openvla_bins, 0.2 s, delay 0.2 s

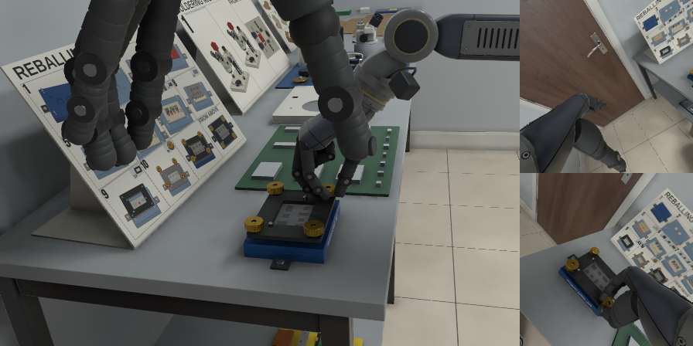R 98 25 754, 9 91 40, -100 7 6, 10, tips 13 32 123, 20 52 122, 4 62 125, -10 42 57, -21 40 51. L -12 -20 261, 10 91 41, 95 3 -30, 96, tips 15 12 123, 21 -106 124, 4 -106 125, -13 -107 122, -28 -104 102. Base. Camera 390, -9 -91 -41

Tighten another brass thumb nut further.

128 128 128 128 128 128 0 124 99 142 128 136 131 128 148 139 128 128 128 128 128 128 128 128 128 128 128 128 255 128 128 128 128 128 128 128 128 128 128 128 128 128 128 128 128 128 128
